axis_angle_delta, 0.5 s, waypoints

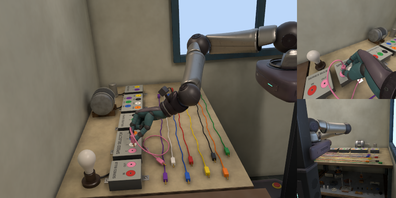R 659 174 91, 53 44 -73, 70 -71 8, 1, tips 16 35 124, 16 58 125, 6 45 62, -10 43 56, -22 42 51. Base. Camera 600 985 580, 0 -92 -40, -100 3 -8

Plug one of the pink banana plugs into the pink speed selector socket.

position: 0.7 0.7 -1.1; rotation: -0.67 -0.75 -0.01 2.0; gripper: 0.0; thumb: 0.3 2.8 -1.2; index: 0.5 -2.7 -1.3; middle: 0.0 0.0 0.0; ring: 0.0 -0.1 0.0; little: 0.1 0.0 0.1
base: 0.0 0.0 0.0
